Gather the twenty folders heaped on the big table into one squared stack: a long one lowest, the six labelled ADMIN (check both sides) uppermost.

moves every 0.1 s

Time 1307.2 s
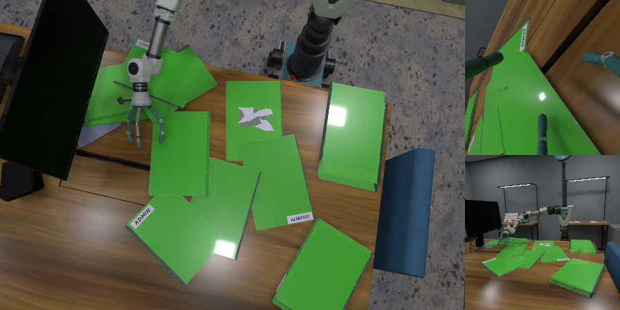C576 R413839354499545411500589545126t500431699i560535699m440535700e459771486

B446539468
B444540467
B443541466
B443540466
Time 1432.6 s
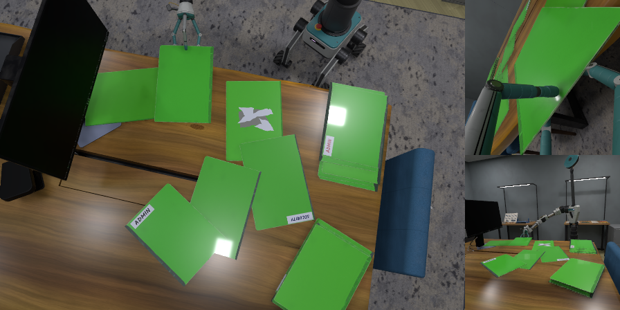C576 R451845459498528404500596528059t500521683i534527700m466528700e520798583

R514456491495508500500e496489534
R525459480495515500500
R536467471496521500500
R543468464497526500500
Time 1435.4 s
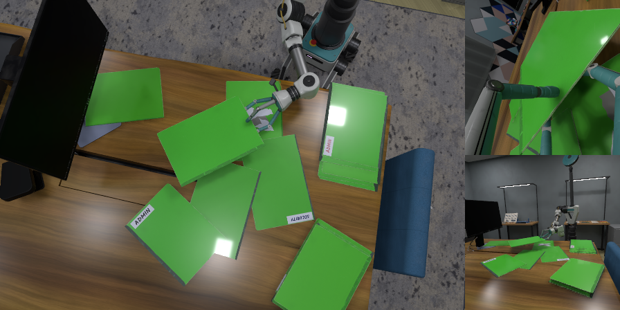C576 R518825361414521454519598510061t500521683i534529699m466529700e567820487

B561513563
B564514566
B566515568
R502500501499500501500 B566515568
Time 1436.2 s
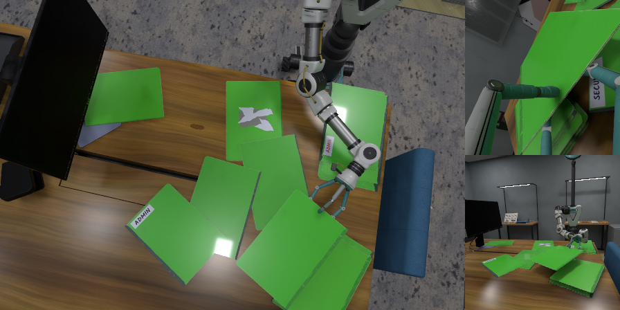C576 R588825271438521424513598516061t500521683i534529699m466529700e584820406

B547510548
B540508541
B532506533
B523504524
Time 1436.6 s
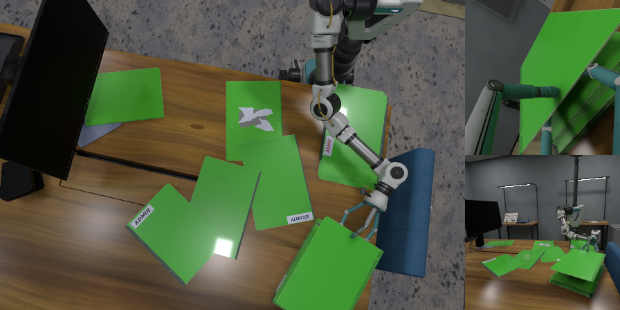C576 R615825250448521417511598518061t500521683i534529699m466529700e596820382

B514502514
B505501506
hold
R500499501
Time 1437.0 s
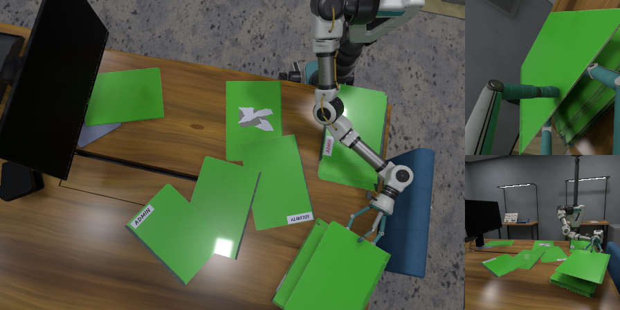C576 R619825248449521416511598518061t500521683i534529699m466529700e599820377

hold
hold
hold
hold
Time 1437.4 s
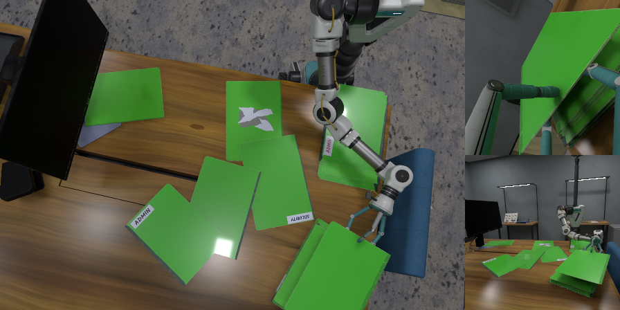C576 R619825247449521416511598518061t500521683i534529699m466529700e599820377

hold
R494508503500500500500
R488517506501501500500
R481525507502501499500
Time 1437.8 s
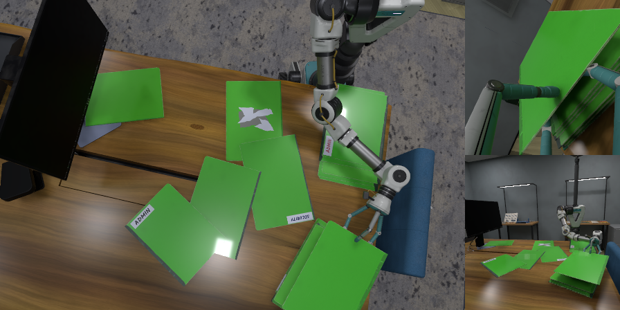C576 R616829248449522417511598519061t500521683i534529699m466529700e598821378

R481527507502501499500
R486526506
R493522504
R498514502
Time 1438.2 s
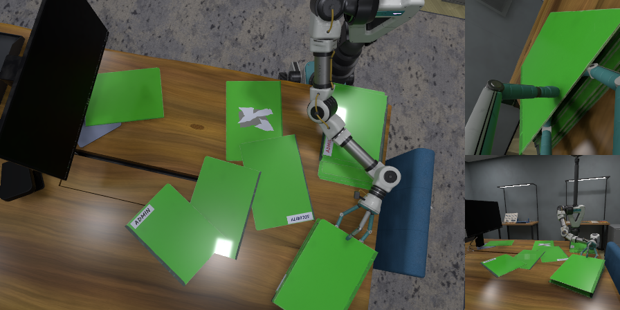C576 R612837250449524418513597520061t500521683i534529699m466529700e594825380

hold
hold
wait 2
Rt500481510i507504500m493504500
Ri511506500m489506500
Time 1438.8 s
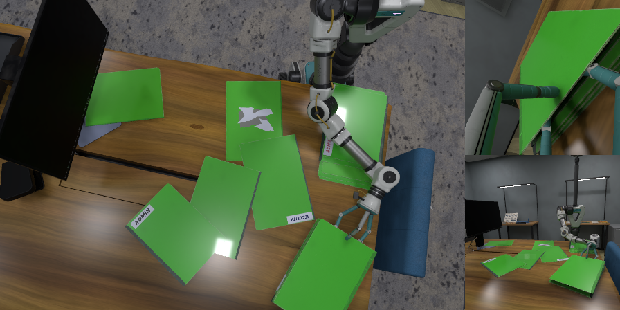C576 R612838250449524418513597521060t500520684i534529700m465529700e594825381

Rt500481510i514508499m486508499
R501500501500500500500t500479508i504503499m494504499
Rt500484507i496498500m502500500
Rt500490505i487493501m510495501
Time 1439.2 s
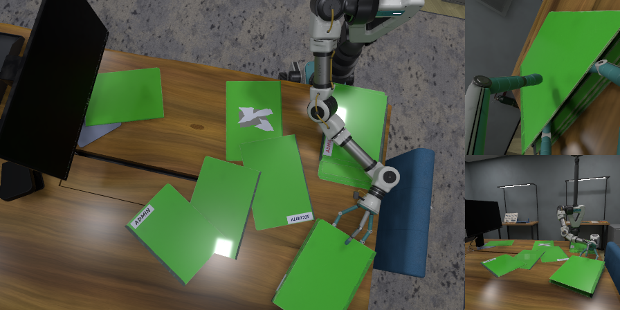C576 R612838250449524418513597520070t500490698i544535699m454535699e594825381

Ri485491501m512494501
Rt500501500i485491500m509495500
Ri490493500
Ri500498500
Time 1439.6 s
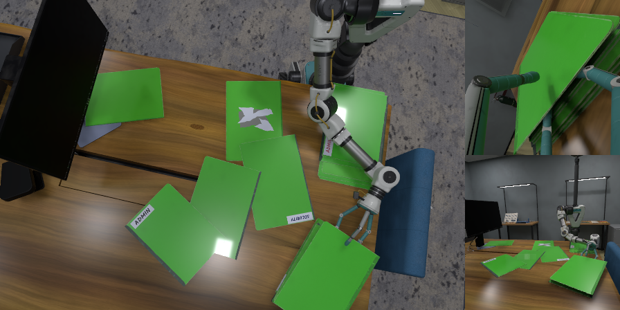C576 R612838250449524418513597520050t500489700i527526700m466529700e594825381

Ri511503499
Ri515506499
Ri516507499
Ri516508499
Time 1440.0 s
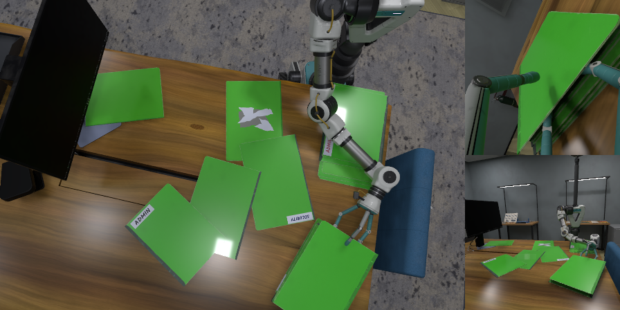C576 R612838250449524418513597520059t500489700i541531699m466530700e594825381

Ri502502500
R500499500504500497500t500476500i484484501m507489500
R499498499511501493500t500471500i485484501m502490500
R498495498518501489500t500470499i497492500m496493499
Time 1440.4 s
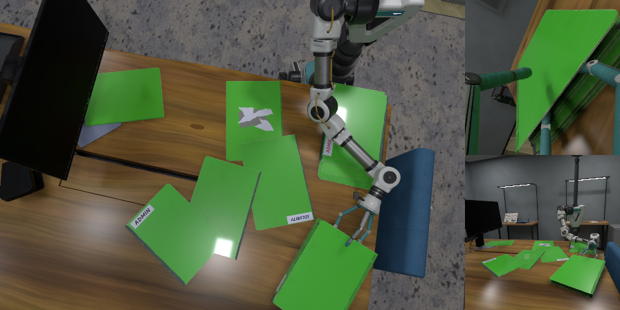C576 R612838249449529419516596525060t500469700i535522700m470522700e595824380

R498495498523500486500t500480500i510504500m485500500
R502495501521500487500t500487500i514507500m485505500
R507495509516499490500i508504500m487506500
R512495516511500493500t500497500m492505499
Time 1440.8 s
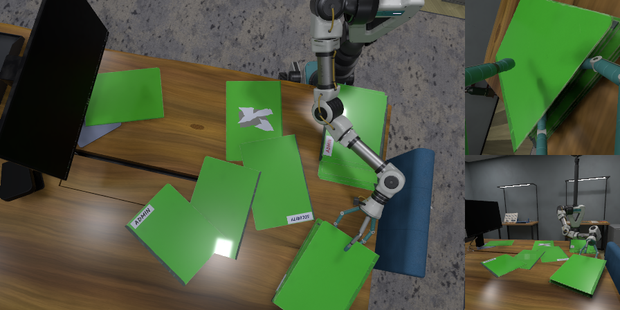C576 R612838250455554429528584546093t500448700i547527700m454525700e598820377

R513491521508500495500m495503499
R514482521507500496500i499500500m501500500
R513468520507500496500i499499500m503499501
R511460517506500496500m504499501
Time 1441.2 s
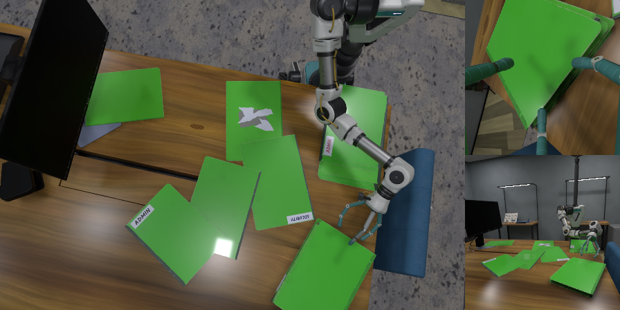C576 R616834257459563434533578554095t500447700i546527700m452527699e601820377

R509461514505501497500
R506472510m501500500
hold
R501494503501500500500
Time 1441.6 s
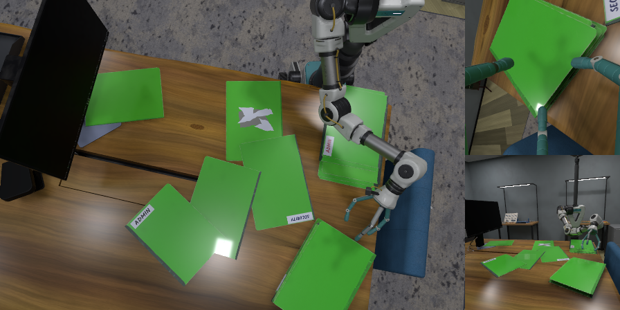C576 R619823261460567437535574557094t500447700i546526700m454527700e604816375

hold
hold
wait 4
R500501500
hold
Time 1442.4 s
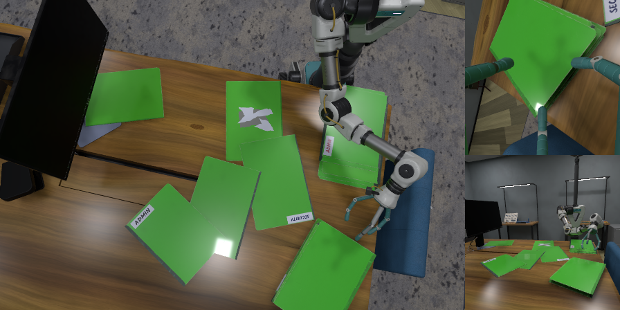C576 R619823261461567437535574557094t500447700i546526700m454527700e604816375

hold
R501500501
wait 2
R488501499500497501500
R473503496501494501500
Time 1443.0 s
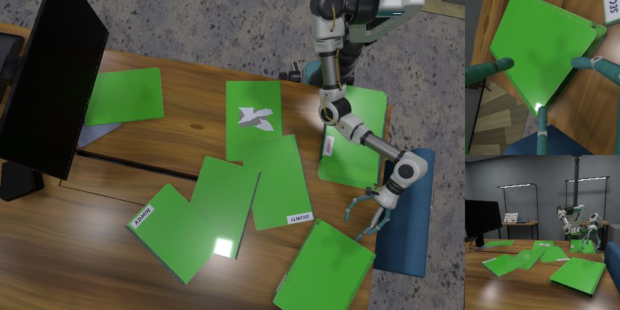C576 R618823261461567437535574557094t500447700i546526700m454527700e603816375

R454505492502490502500
R442505489503486503500
R435505487503485504500
R432505487503484504500
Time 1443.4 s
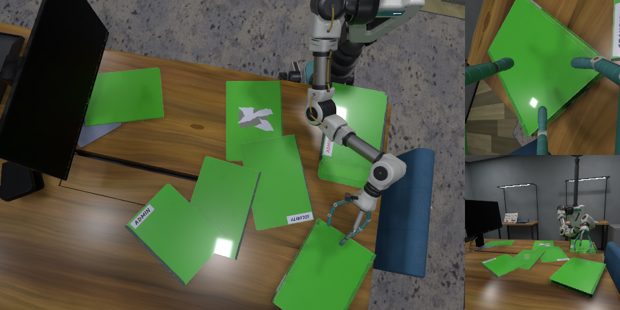C576 R601825257468568434524573564094t500447700i546526700m454527700e588819376

R432506487503484504500
R432505487503483504500e447499506
R432505487502483504500e449496507
R433507487502484504500
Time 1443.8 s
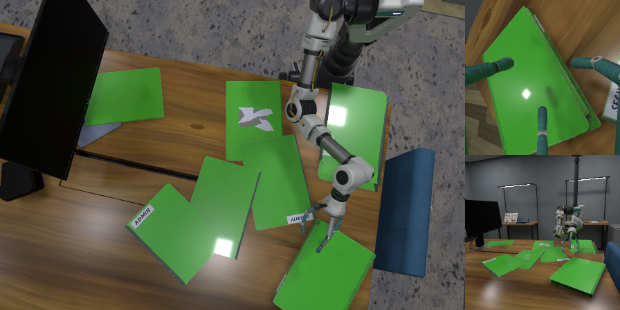C576 R578827252478569432508571570094t500447700i546526700m454527700e569820378

R439514488502486504500
R448522490501488503500e457492509
R466532494501492502500e465496511
R483537498
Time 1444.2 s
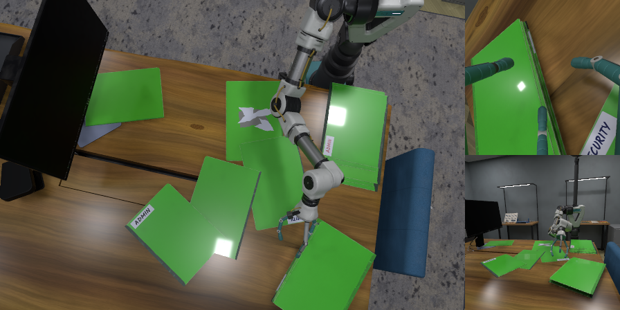C576 R560833247485570430495570571094t500447700i546526700m454527700e555818381

R495534500
R501527501
R504518499
R507511498
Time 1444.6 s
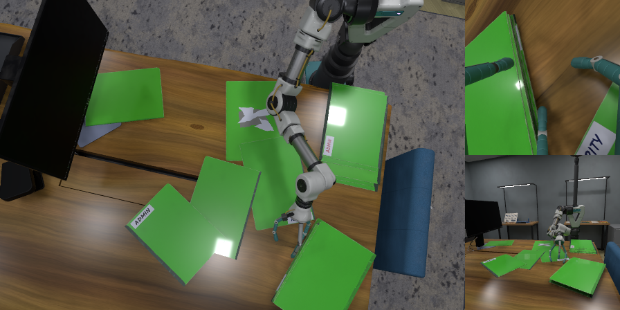C576 R559843247486570430494570571094t500447700i546526700m454527700e553820384

R509505496
R509502496
R509500496
R508500496
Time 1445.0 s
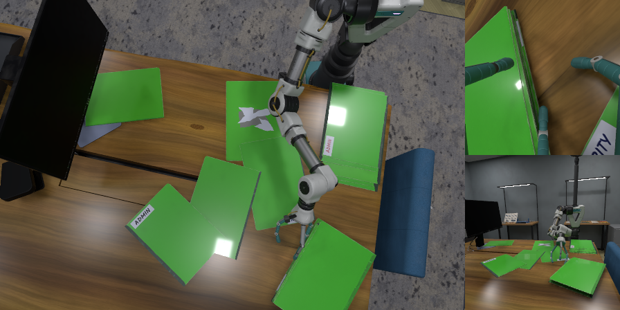C576 R561845246485570430494570571093t500447700i546526700m456528700e555820383

R507500497
R506500497m496497500
Rm495497500
hold
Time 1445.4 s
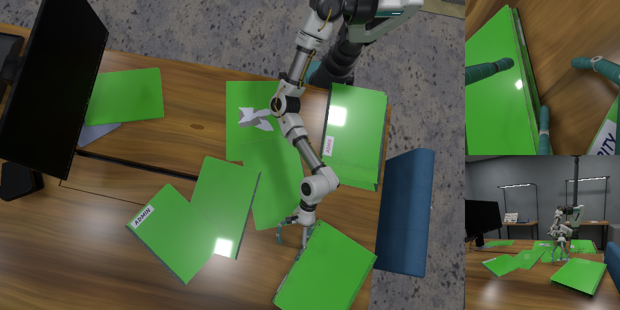C576 R563845245486570430493569572092t500447700i546526700m457528700e556819382

R503500500499500500500m494497500
Rm494497500
hold
Rm494496500
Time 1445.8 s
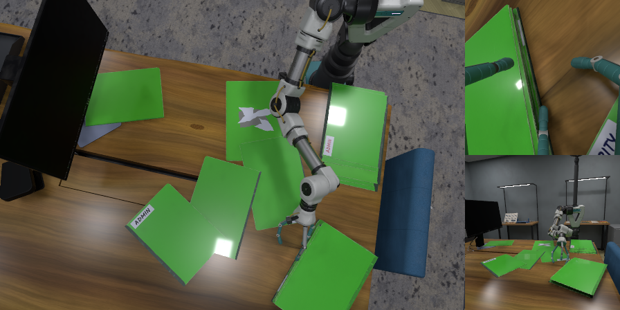C576 R563845244486570430493570571093t500447700i546526700m455527700e556819382

R501496501m494497500
R498488503
R496475504
R495460505m499500500
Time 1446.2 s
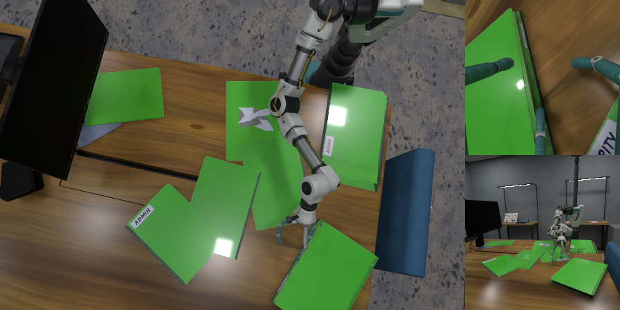C576 R562841245486570430493570571095t500447700i546526700m450524700e555819381

R487456503500507500500m503502500
R474463500500518500500m504502500e509481482
R462477498500528501500
R455489496500534501500m502501500
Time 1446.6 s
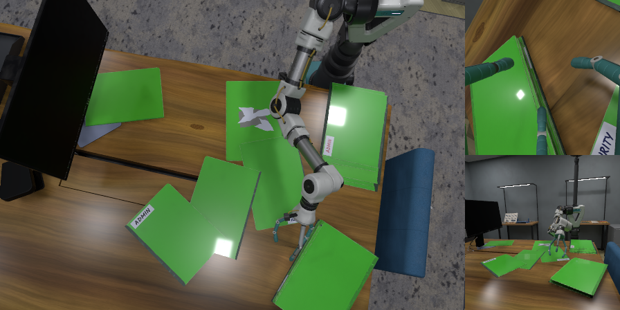C576 R554829245475570433505570571094t500447700i546526700m453526700e556813377

R451495495500537501500
R449499494500538501500
R453499494500536502500
R460499495501531502500
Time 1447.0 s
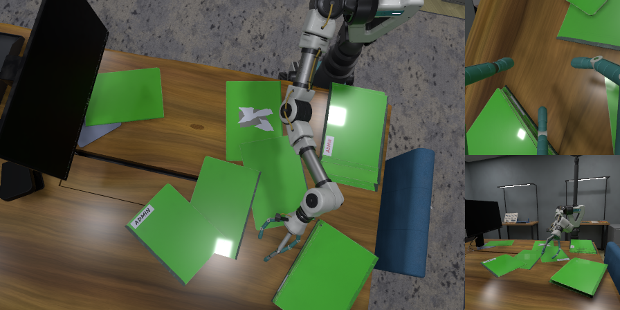C576 R535828244449570450534570563094t500447700i546526700m454527700e565803368

R471498498500522501500
R483498501500512501500
hold
hold
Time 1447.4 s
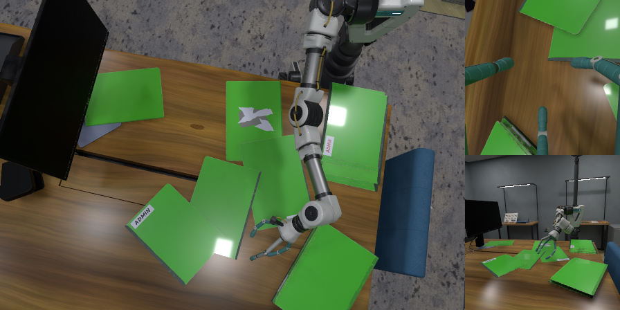C576 R527828243440570461545570556094t500447700i546526700m454527700e570793362

hold
hold
hold
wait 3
B503502505
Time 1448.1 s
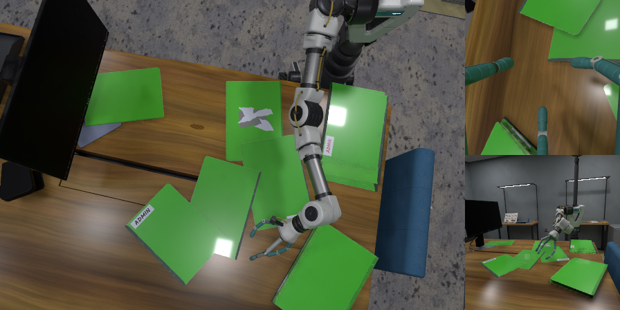C576 R527828243439569461544570556094t500447700i546526700m454527700e570793362

B510510518
R503500501 B519520535
B528529550
B533534558
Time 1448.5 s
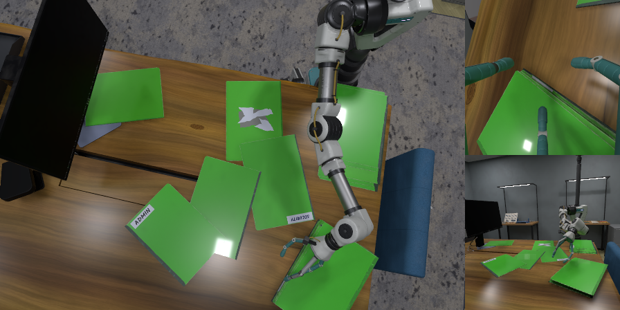C576 R564828223445570454537570561094t500447700i546526700m454527700e589793349

B533535560
B529531555
B521524544
R503501500500500500500 B513514528
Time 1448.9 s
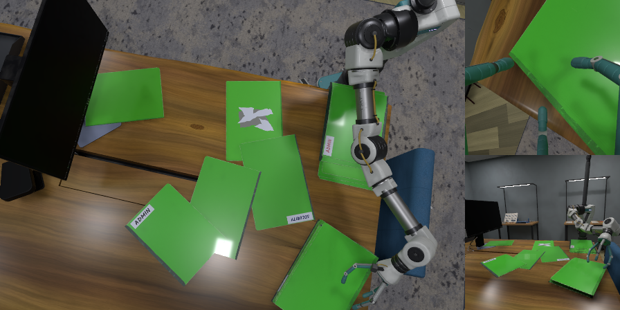C576 R618828203451569447527570566094t500447700i546526700m454527700e623793330

hold
hold
hold
hold
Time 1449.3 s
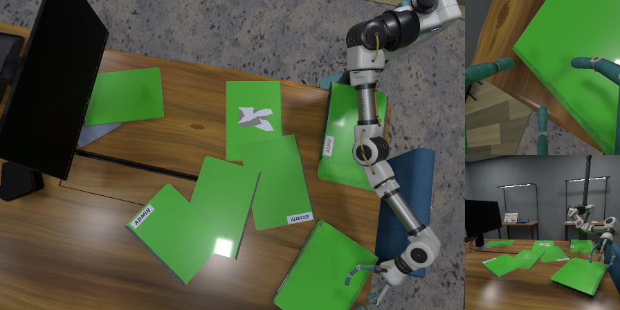C576 R615828203452570446528570566094t500447700i546526700m454527700e625793328

hold
hold
R504498503
hold
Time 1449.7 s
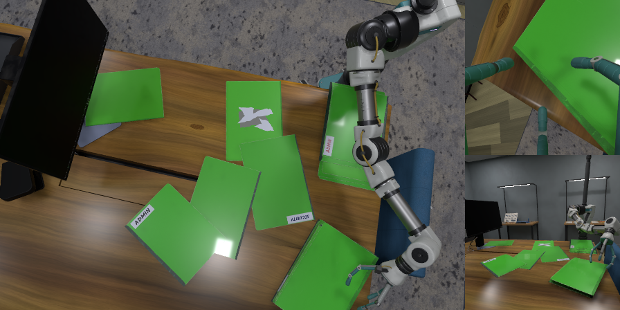C576 R617828203452569446528570566094t500447700i546526700m454527700e625793329

hold
hold
R499512503
R499524504
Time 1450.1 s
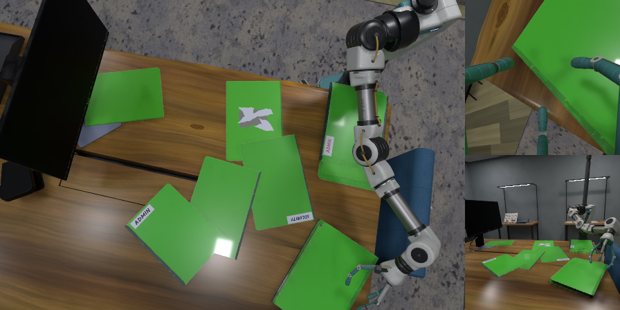C576 R616829203452570446528570566094t500447700i546526700m454527700e625794329

R498530504500499500500
R499527503
R498521503
R497517504500500500500
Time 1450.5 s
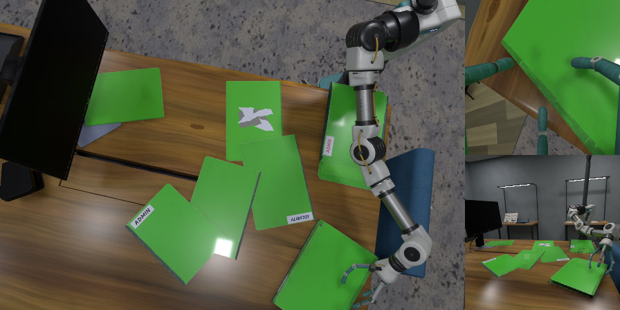C576 R616838204453570446527570566094t500447700i546526700m454527700e625798330

R494511506
R491505508
R490501509
R491500508
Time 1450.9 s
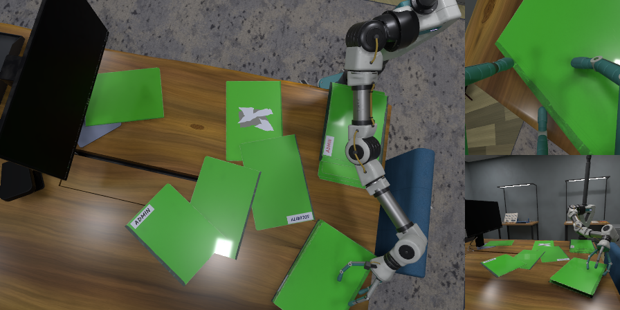C576 R613840206453570446527570566094t500447700i546526700m453527700e622801332

R495500506
R497499504m501500500
R501494501
R505485498
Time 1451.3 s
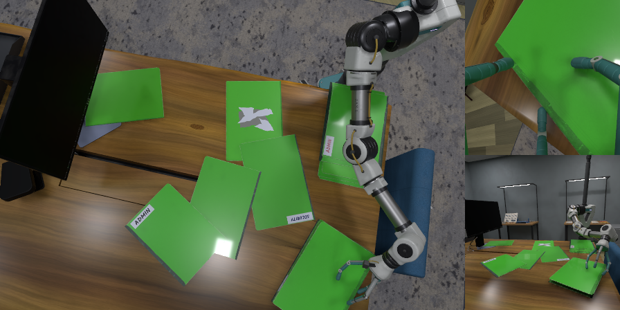C576 R612840206453570446527570566094t500447700i546526700m453527700e620802332

R507469498m503500500
R506455499m501500500
R504452500
R502458500
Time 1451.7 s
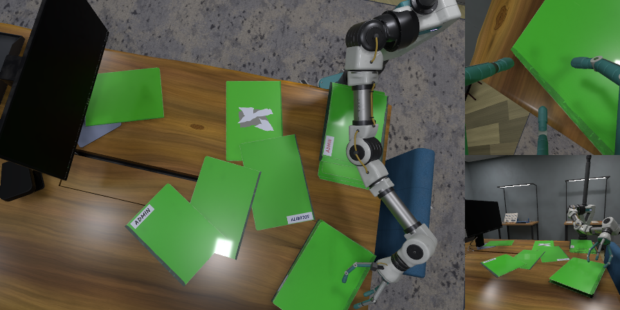C576 R613826205453570446527570566093t500447700i546526700m454527700e621797330

R501473501
hold
hold
hold
hold
